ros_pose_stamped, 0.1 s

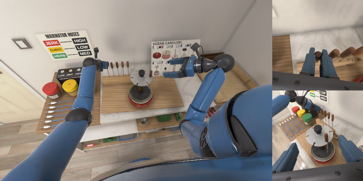R 476 -331 1278, 62 61 -49, 70 -71 0, 94. L 812 -29 1106, 65 -38 -66, -51 -86 0, 15. Base. Camera 100 -24 1709, 56 -19 -81, -32 -95 0
right_pose: {position: {x: 0.4758, y: -0.3309, z: 1.2778}, orientation: {x: -0.797, y: -0.328, z: -0.469, w: 0.192}}
right_gripper: {position: 0.0940}
left_pose: {position: {x: 0.8119, y: -0.0295, z: 1.1058}, orientation: {x: 0.879, y: -0.242, z: 0.398, w: 0.108}}
left_gripper: {position: 0.0154}
base: {forward: 0.0000, left: 0.0000, turn_left: 0.000}

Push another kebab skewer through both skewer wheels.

right_pose: {position: {x: 0.4757, y: -0.3310, z: 1.2778}, orientation: {x: -0.797, y: -0.328, z: -0.469, w: 0.192}}
left_pose: {position: {x: 0.8115, y: -0.0294, z: 1.1116}, orientation: {x: 0.879, y: -0.242, z: 0.397, w: 0.108}}
left_gripper: {position: 0.0072}
base: {forward: 0.0000, left: 0.0001, turn_left: 0.000}
